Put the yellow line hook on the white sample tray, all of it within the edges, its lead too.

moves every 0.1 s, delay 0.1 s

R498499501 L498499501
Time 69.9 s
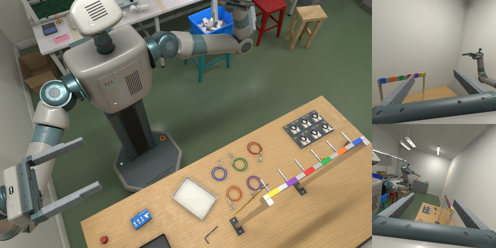C560 R442634300586507550551486415128e360709281 L540639424497507400403478501128e566714494

Re491498501
Re478492502
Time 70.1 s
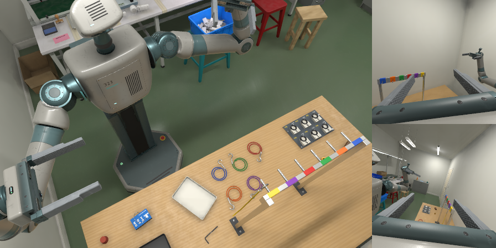C560 R442634300586507550551487415128e359709281 L540639424497507400403478501128e566714494

Re465488504
Re460483505
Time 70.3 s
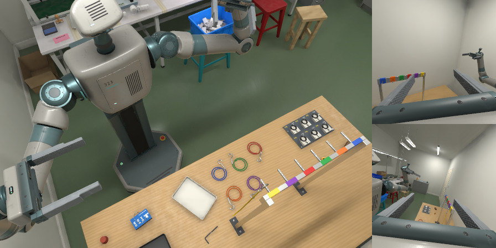C560 R442634300586507550551487415128e357708281 L540639424497507400403478501128e566714494

Re460481506
Re461479507
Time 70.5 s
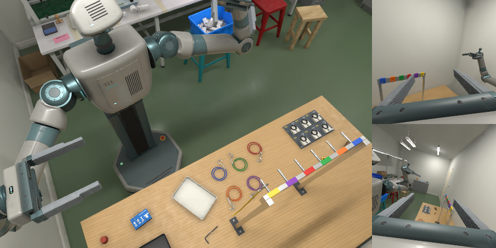C560 R441634300586507550551486415128e351706282 L540639424497507400403478501128e566714494

Re462477508
Re466476508
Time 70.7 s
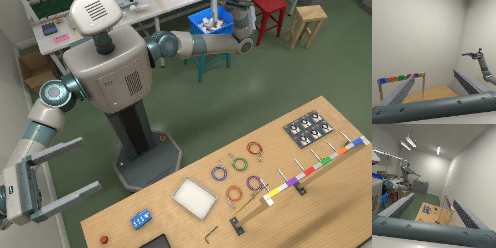C560 R441634300586507550551486415128e341700284 L540639424497507400403478501128e566714494

Re467476509
Re471478509
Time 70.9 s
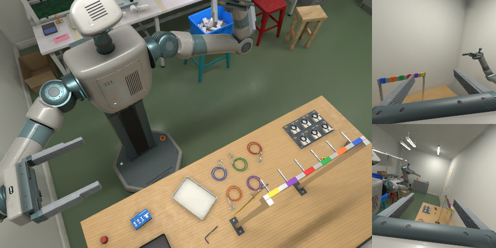C560 R442634300586507551551487415128e336697285 L540639424497507400403478501128e566714494

Re473477509
Re476478509
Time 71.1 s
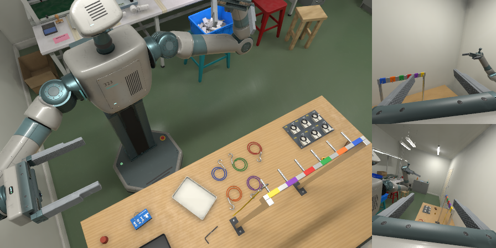C560 R441634300586507550551486415128e333695286 L540639424497507400403478501128e566714494

Re478477509
Re479478509
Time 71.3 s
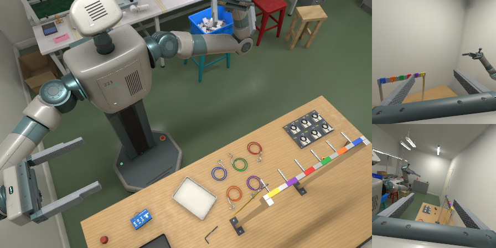C560 R441634300586507550551487415128e327689288 L540639424497507400403478501128e566714494

Re482478508
Re484480508 Le500501501
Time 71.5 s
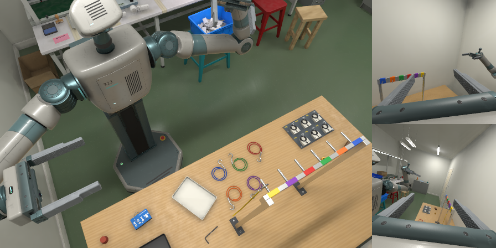C560 R441634300586507550551487415128e326687289 L540639424497507400403478501128e566714494

Re486480508 L499499501e500501500
Re487481508
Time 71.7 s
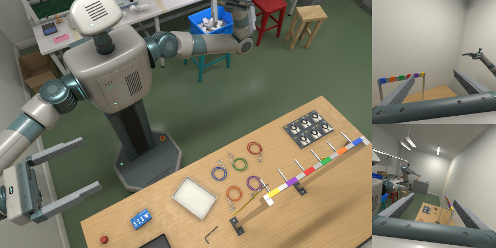C560 R441634300586507550551487415128e322682291 L540639424497507400403478501128e566714494

Re488481508
Re490482507
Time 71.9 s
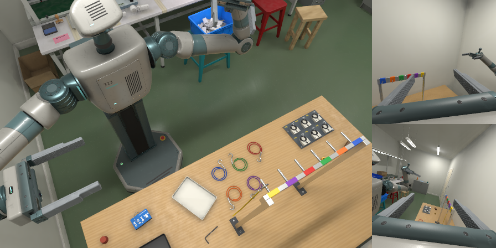C560 R441634300586507550551487415128e321681291 L540639424497507400403478501128e566714494

Re491482507
Re491483507
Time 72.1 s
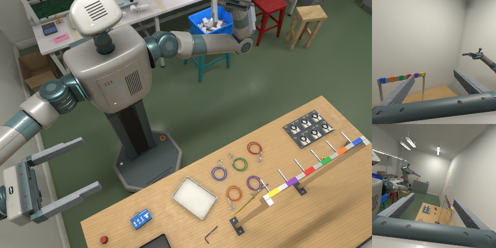C560 R441634300586507550551487415128e319678293 L540639424497507400403478501128e566714494

Re493484506
Re493485506
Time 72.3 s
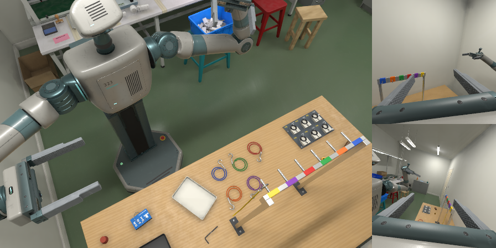C560 R441634300586507550551487415128e317675294 L540639424497507400403478501128e566714494

Re494484506
Re495483506
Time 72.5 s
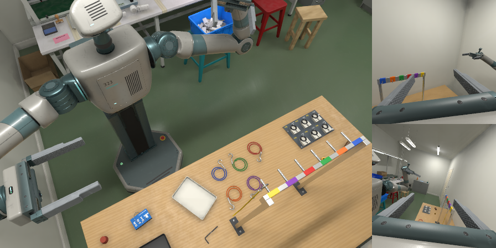C560 R441634300586507550551487415128e315671295 L540639424497507400403478501128e566714494

Re495484506
Re495485506
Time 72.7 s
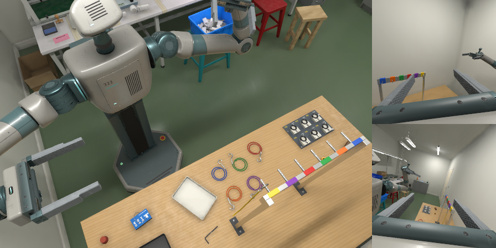C560 R441634300586507550551487415128e315670296 L540639424497507400403478501128e566714494

Re495486506
Re496485506
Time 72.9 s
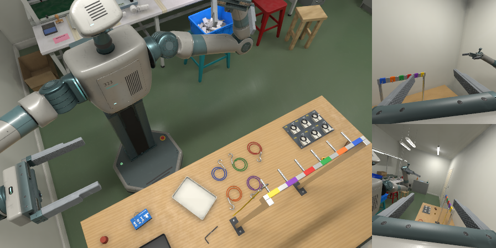C560 R441634300586507550551487415128e313666298 L540639424497507400403478501128e566714494

Re496485506
Re497484506
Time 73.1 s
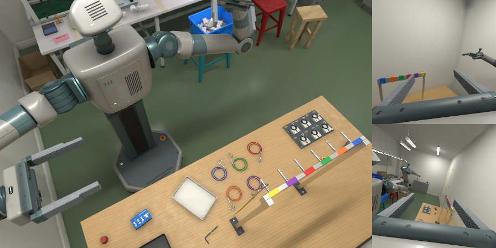C560 R441634300586507550551487415128e313664299 L540639424497507400403478501128e566714494

R501501501500501500460
R506504502500503499460
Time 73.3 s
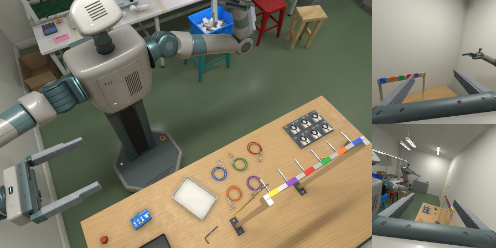C560 R441634300586507550551487415126e312663299 L540639424497507400403478501128e566714494

R515510503501506499460
R526518504502509498460
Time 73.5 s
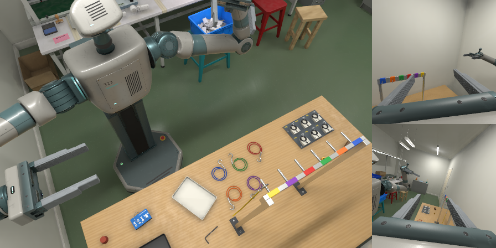C560 R443635300587506549549486414088e312662300 L540639424497507400403478501128e566714494

R539526505503514497460
R550533506503517496485
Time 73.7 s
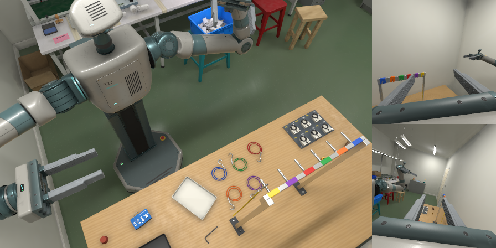C560 R449639300590504543543487411047e312663299 L540639424497507400403478501128e566714494

R557537507504520495500
R560539508504521494500
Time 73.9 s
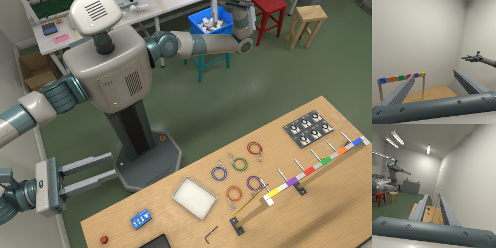C560 R456643301593502536536488407040e313663299 L540639424497507400403478501128e566714494

R560540508504522494500
R560541508503522494500
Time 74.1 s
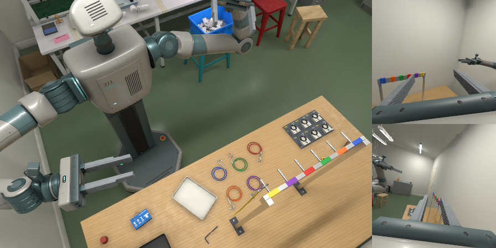C560 R468651302598498522521490403040e318665295 L540639424497507400403478501128e566714494

R559541507502523494500e558514467
R559541508502522494500e572520464
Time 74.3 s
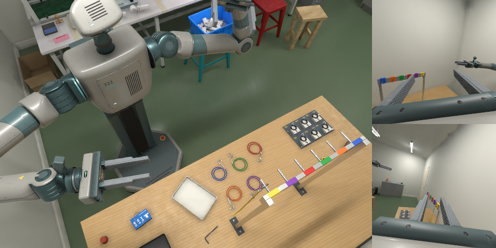C560 R476656303599495513512490401040e322665292 L540639424497507400403478501128e566714494

R559541507502522494500e585526464
R559541507502522493500e597529467
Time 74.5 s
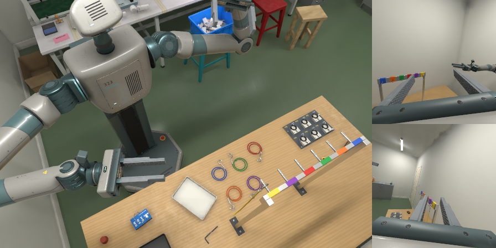C560 R485663304600492501500491400040e332667287 L540639424497507400403478501128e566714494

R559540508502522493500e607534473
R558539509501522493500e612540481
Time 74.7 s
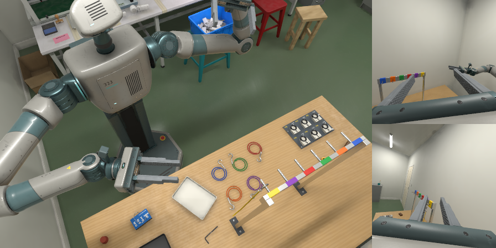C560 R495670305599488489488492401040e346671281 L540639424497507400403478501128e566714494

R558539509501521493500e615546492 Le501501498
R558539508500521493500e613550503
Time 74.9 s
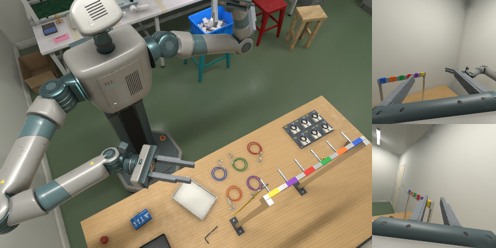C560 R505676306596485477476493403040e364677277 L540639424497507400403478501128e566714494

R557539508500521492500e612553515
R557539508499522493500
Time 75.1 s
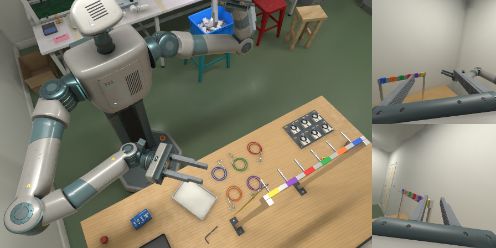C560 R515683307592482467465494406040e382684277 L540639424497507400403478501128e566714494

R557539509499522493500
R557539509499521493500
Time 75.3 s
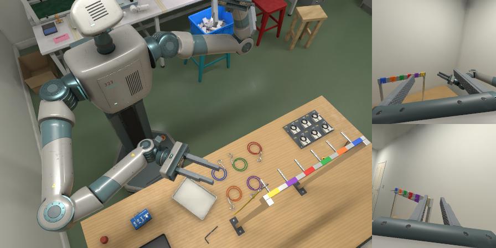C560 R524689308587478456454495411040e399693280 L540639424497507400403478501128e567714494

R557539509499521493500
R556539508498521493500
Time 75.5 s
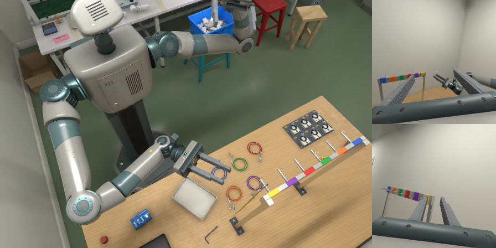C560 R536697310579474444442497419040e421705290 L540639424497507400403478501128e567714494

R554537508498520494500e575538560
R549534507497518495500e566531560
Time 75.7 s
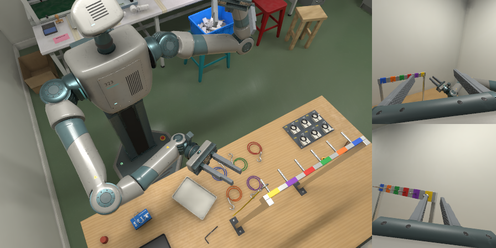C560 R545703311571470436433499426040e434712299 L540639424497507400403478501128e567714494

R541528506498515496500e553523554
R530521505498511497500
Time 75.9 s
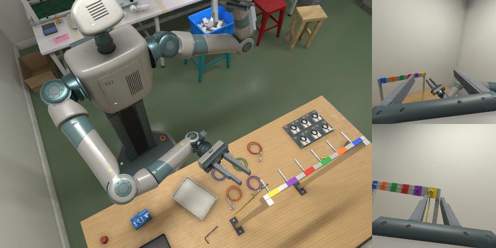C560 R551707312565468431427499431040e439714304 L540639424497507400403478501128e567714494

R518512503499507498500
R508506501
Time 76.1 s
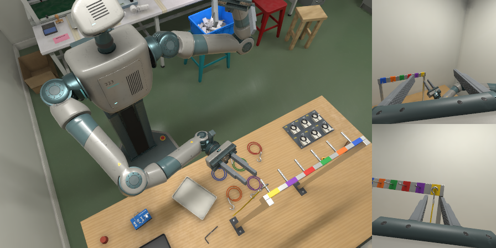C560 R557711313560466427423500437040e448718314 L540639424497507400403477501128e567714494

R502502500
hold
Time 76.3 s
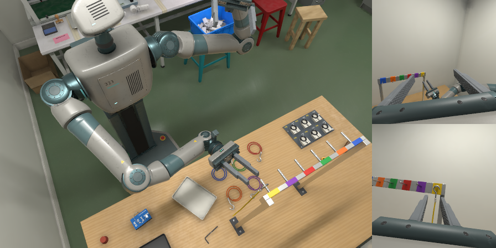C560 R558712313559465427422500437040e448719315 L540639424497507400403478501128e567714494

hold
hold
